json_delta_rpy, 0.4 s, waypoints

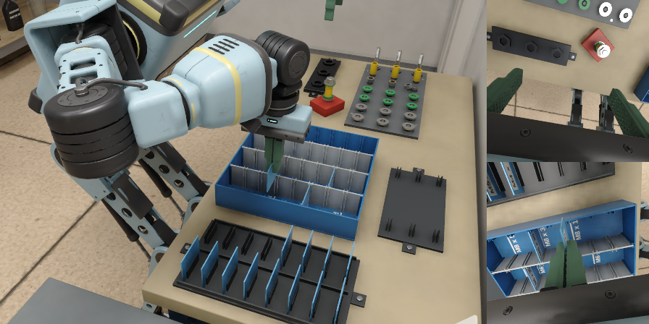R 426 -257 121, -1 0 -100, -100 1 1, 1. L 419 260 245, -1 0 -100, 0 -100 0, 110. Base. Camera 605 -908 631, -27 75 -60, 94 34 0

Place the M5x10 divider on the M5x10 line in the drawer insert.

{"right": {"position": {"x": -37.9, "y": 153.8, "z": -13.4}, "rotation": {"roll": 0.1, "pitch": -0.5, "yaw": 0.0}, "grip": 0.00}, "left": {"position": {"x": 0.0, "y": 0.1, "z": 0.0}}, "base": {"forward": 0.1, "left": 0.0, "turn_left": 0.0}}
